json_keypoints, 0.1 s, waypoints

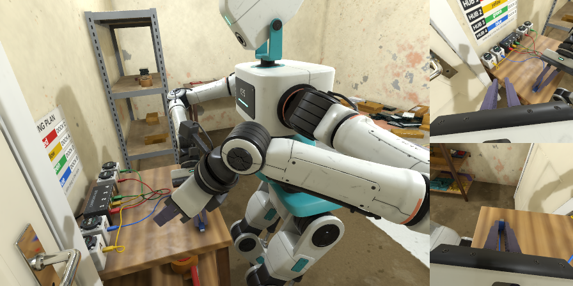R 332 159 17, -3 71 -70, 100 5 0, 16. L 408 298 182, 57 -42 -71, -60 -80 0, 19. Base. Camera 347 692 511, -13 -90 -41, -98 17 -7
{"right": {"points": [336.6, 74.1, 101.8, 314.6, 158.5, 17.5, 350.3, 160.1, 17.3]}, "left": {"points": [339.9, 348.3, 267.4, 396.1, 282.2, 182.2, 419.5, 313.7, 182.3]}, "base": [0.0, 0.0, 0.000]}

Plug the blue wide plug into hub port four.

{"right": {"points": [343.0, 69.0, 134.9, 328.7, 153.5, 50.3, 348.8, 154.4, 50.2]}, "left": {"points": [339.6, 348.3, 267.1, 396.2, 282.2, 182.2, 419.5, 313.7, 182.3]}, "base": [-0.1, 0.0, 0.000]}
